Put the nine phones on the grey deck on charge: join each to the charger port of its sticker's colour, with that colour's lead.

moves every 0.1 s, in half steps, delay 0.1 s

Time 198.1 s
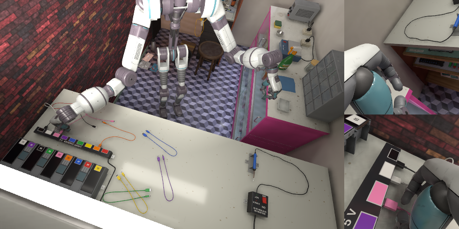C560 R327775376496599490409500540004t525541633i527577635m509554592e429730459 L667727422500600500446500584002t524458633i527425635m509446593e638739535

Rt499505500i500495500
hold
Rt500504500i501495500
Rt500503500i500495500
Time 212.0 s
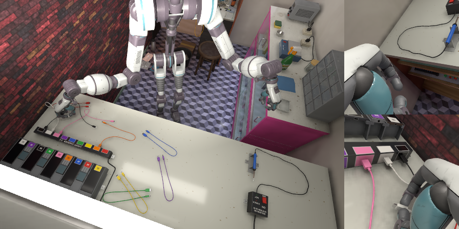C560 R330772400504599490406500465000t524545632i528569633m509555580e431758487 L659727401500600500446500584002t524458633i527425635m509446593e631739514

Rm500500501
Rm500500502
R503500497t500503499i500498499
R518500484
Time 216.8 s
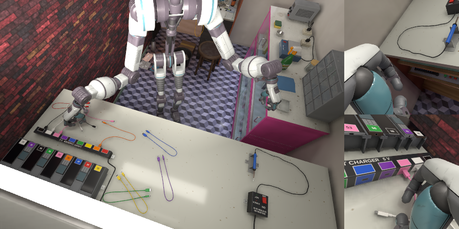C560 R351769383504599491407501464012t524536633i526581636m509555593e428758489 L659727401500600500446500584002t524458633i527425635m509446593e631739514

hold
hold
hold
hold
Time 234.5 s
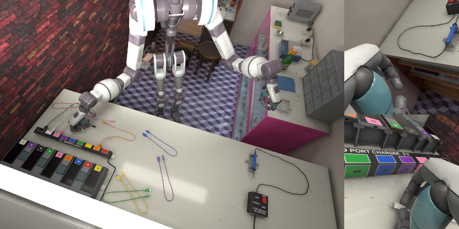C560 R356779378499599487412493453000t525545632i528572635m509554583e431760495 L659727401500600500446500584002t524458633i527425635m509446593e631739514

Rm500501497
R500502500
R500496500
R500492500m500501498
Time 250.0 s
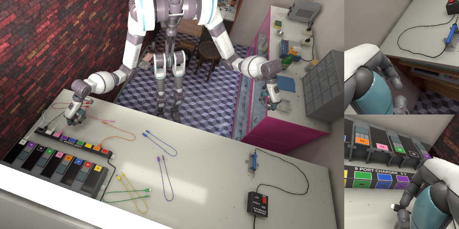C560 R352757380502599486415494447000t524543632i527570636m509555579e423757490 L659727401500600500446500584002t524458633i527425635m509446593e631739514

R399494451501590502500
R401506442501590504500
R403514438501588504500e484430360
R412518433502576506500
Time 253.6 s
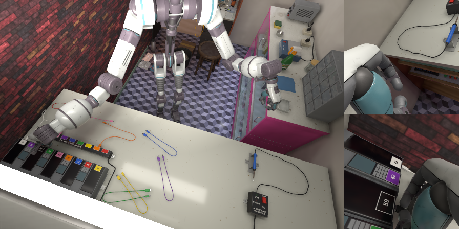C560 R315763346491600498410493544000t521544633i527570636m509556579e411715430 L659727401500600500446500584002t524458633i527425635m509446593e631739514

hold
R500500492t506518491i504481488
R498500488i504480487
Rt506518490
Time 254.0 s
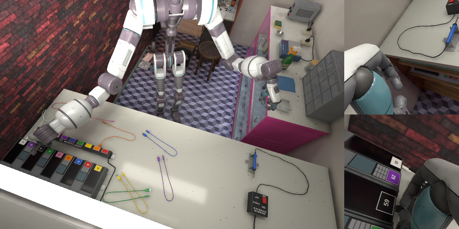C560 R315763345491600498410493544000t521544633i527570637m509556579e411715429 L659727401500600500446500584002t524458633i527425635m509446593e631739514

R498500492
hold
hold
hold
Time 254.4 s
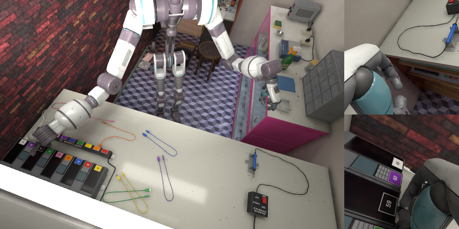C560 R314763344491600498410493544000t523544633i527570637m509556579e410714429 L659727401500600500446500584002t524458633i527425635m509446593e631739514

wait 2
R502502499t504513493i503486491
Rt501505498i501495497
Rt500499500i500501500
R500502500
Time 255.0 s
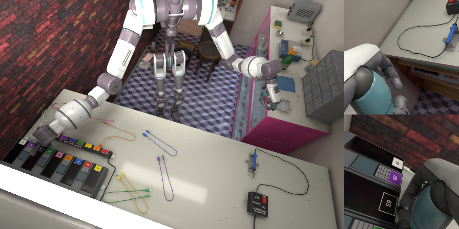C560 R314763344491600498410493544000t523544633i527571637m509556579e410714429 L659727401500600500446500584002t524458633i527425635m509446593e631739514

Rt500498500i500501500
Rt500498500i500502500
Rt500496500i500504500
Ri499504500
Rt500497500
hold
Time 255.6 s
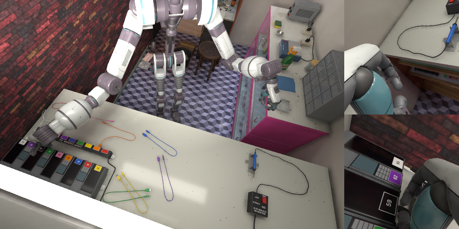C560 R314763345491600498410493544005t523540633i527575637m509556579e410714429 L659727401500600500446500584002t524458633i527425635m509446593e631739514

R501500502498500501500
R504500511490496495500
R505502524484492490500m500500501
R507508531489494493500t501501500i500500499m500499506
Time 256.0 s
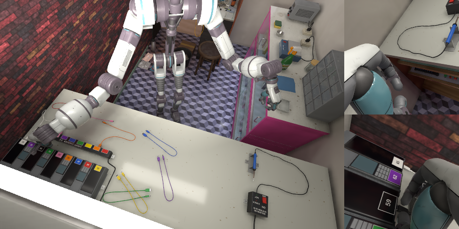C560 R315763345493600495410496543006t523539633i526576637m509556579e411717430 L659727401500600500446500584002t524458633i527425635m509446593e631739514

R509514529t501502500m500500507
R505510515m500500507
Rt501502500m500500507
R500500500m500499506
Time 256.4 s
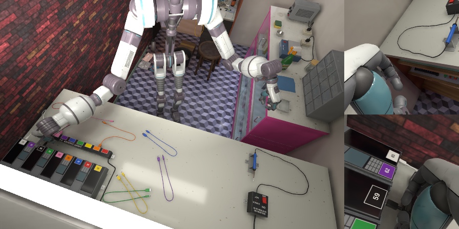C560 R316765351496599490409500541005t523540633i526576636m509556586e414724436 L659727401500600500446500584002t524458633i527425635m509446593e631739514

Ri500498500m500499505
Rt500504501i501495500
R500500500t500504500i501495499
Rt500504500i501494500
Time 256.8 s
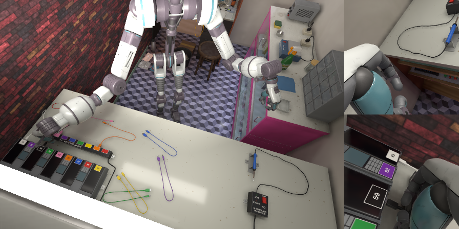C560 R316765351496599490409500541001t524542633i527574636m509554593e414724436 L659727401500600500446500584002t524458633i527425635m509446593e631739514

Rt500504500i500495500
Ri500495500
R500498500t500504500i501495499
R500494500t500504500i501495499
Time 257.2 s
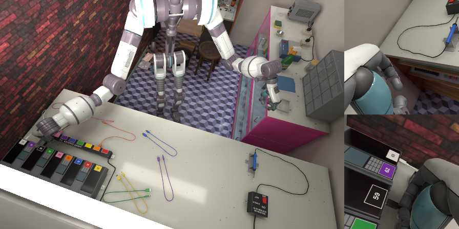C560 R316765351496599490409500541000t524547634i527567636m509554593e414724436 L659727401500600500446500584002t524458633i527425635m509446593e631739514

R500490500t500505499i501495498
R501492496t500501499i500499499
R500498492t501506496i501494496m500500498
R499502490t502511494i502489493m500499496
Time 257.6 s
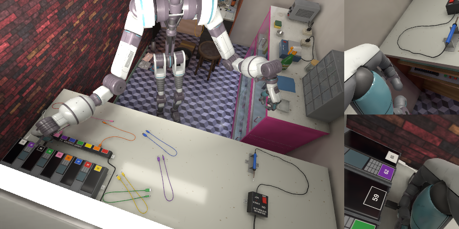C560 R316764350496599490409500541000t524549634i528566636m509554593e414724436 L659727401500600500446500584002t524458633i527425635m509446593e631739514

R499502490t503514492i503486491
R498500488m500500496
R497502484m500500496
R497502484m500500496
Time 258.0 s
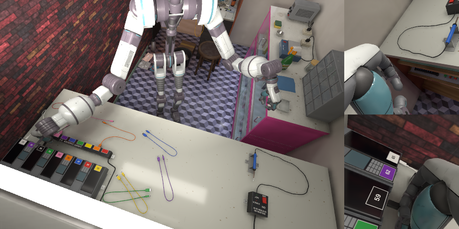C560 R316764350496599490409500541000t524550633i528564635m509554589e414723435 L659727401500600500446500584002t524458633i527425635m509446593e631739514

R497504482m500500496
Rm500500496
Rm500500496
Rm500500496
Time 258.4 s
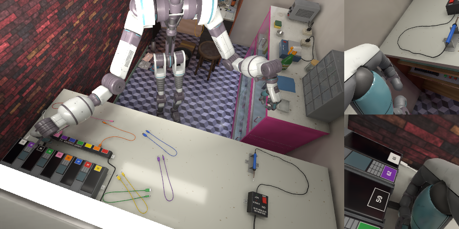C560 R316764349496599490409500541000t524550633i528565635m509554583e413722434 L659727401500600500446500584002t524458633i527425635m509446593e631739514

Rm500501497
hold
R500502494m500502499
R501502502t503512493
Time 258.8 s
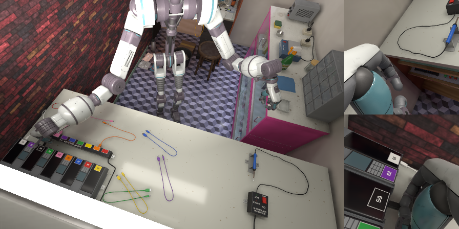C560 R316764349496599489409501541000t524550633i528565635m509555579e413722434 L659727401500600500446500584002t524458633i527425635m509446593e631739514

Rt502507495i502492495m500500503
R501502498t501497499i500503499m500498509
Rt500490501i498511500m500499508
Rt500489501i498512500m499499510
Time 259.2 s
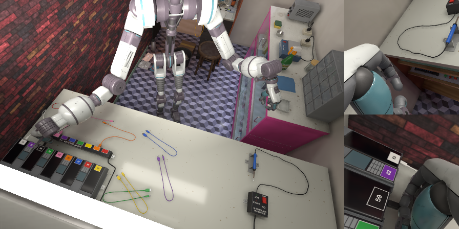C560 R316764349496599490409500541000t524550632i528566635m509555583e414723435 L659727401500600500446500584002t524458633i527425635m509446593e631739514

Rt500491501m499500507
Rt500497500i499503500
hold
R501496502i500499500
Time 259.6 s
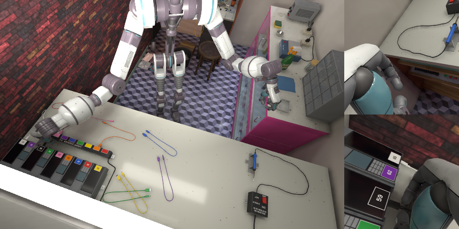C560 R316764349496599490409500541006t524539633i526578635m508554593e414723435 L659727401500600500446500584002t524458633i527425635m509446593e631739514

R502478506
R505458517500498500500
R515450543500484500500
R524456572500468500500t500498500i499502500
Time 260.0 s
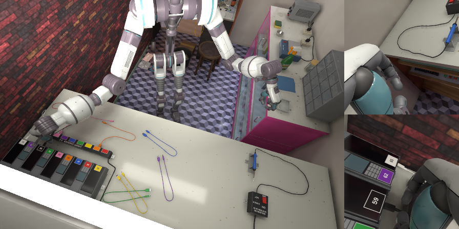C560 R316760351496599490408500540006t524539633i526577635m508554593e414724435 L659727401500600500446500584002t524458633i527425635m509446593e631739514

R531466595502448499500
R535474607502432499500t500498500
R535488613502420499500i500501500e497584641
R534502611501414498500e484570651
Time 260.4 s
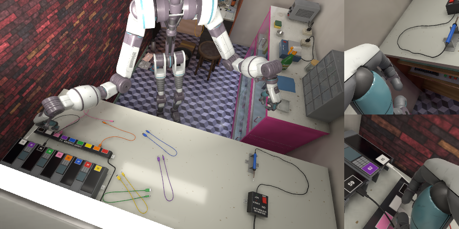C560 R323752369499599489400500506008t524537633i526579635m508554593e419741455 L659727401500600500446500584002t524458633i527425635m509446593e631739514

R534514611501408498500e475554656
R534522611501402498500
R535528615501400498500
R536530619499400496500
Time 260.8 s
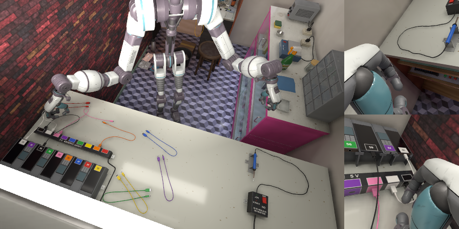C560 R330754393505600493418500443009t524537633i526579635m508554593e414754488 L659727401500600500446500584002t524458633i527425635m509446593e631739514

R535530615499408496500
R533532607501422496500
R528534590501440496500e487490588
R523536575501456496500e498494563
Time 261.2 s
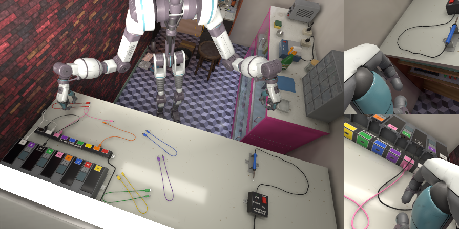C560 R338761418508600498471500404009t524537633i526579635m508554593e407754518 L659727401500600500446500584002t524458633i527425635m509446593e631739514

R518534553501472496500
R512532538501484498500
R506520521
R503510510501498498500
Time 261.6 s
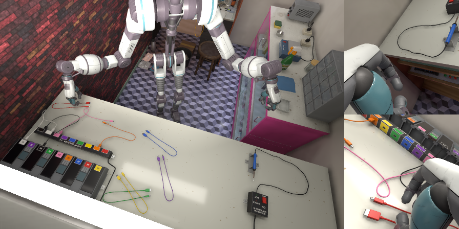C560 R342768431509600500494500400009t524537633i526579635m508554593e409753530 L659727401500600500446500584002t524458633i527425635m509446593e631739514

hold
hold
R513506500
R523514501
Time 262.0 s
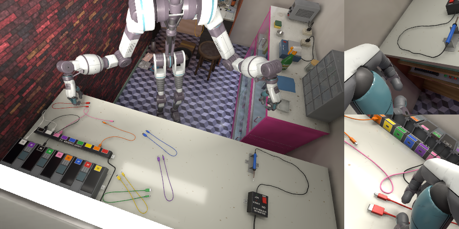C560 R342768432510599500495501400009t524537633i526579635m508554593e408753530 L659727401500600500446500584002t524458633i527425635m509446593e631739514

R530522503
R530526501
R525528501
R515526500
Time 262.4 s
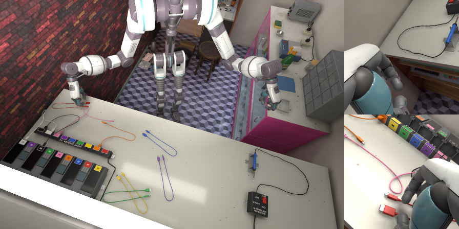C560 R348773432510599500495501400009t524537633i526579635m508554593e414755533 L659727401500600500446500584002t524458633i527425635m509446593e631739514

R507522502
R502516501
R500508506
R500506515
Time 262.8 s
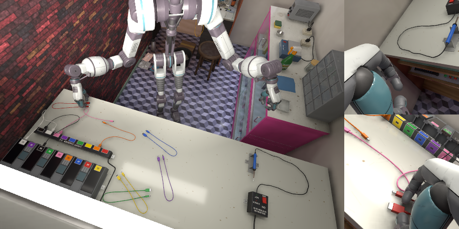C560 R350777432510599500495500400009t524537633i526579634m508554593e416756534 L659727401500600500446500584002t524458633i527425635m509446593e631739514

R499508517
R498510515i499501501e510502505
R500512506
R499516498i500500501
